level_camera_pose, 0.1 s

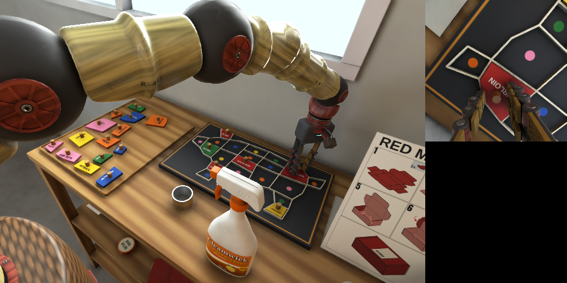R 319 545 567, 0 100 0, -98 0 -18, 34. Base. Camera 1450, 4 63 78, 100 -6 0
R580636392500600500402500482034 B500500500

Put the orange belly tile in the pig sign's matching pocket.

hold
